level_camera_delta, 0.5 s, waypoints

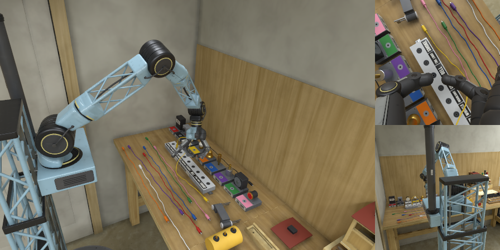R 86 828 1156, 3 92 -38, -99 6 8, 16, tips 0 -21 158, 30 125 157, 0 18 160, -30 125 157. Base. Camera 973, 2 47 88, 100 -5 0

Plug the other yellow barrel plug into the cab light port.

R566550378471494532499t500500500m500500500r500500500
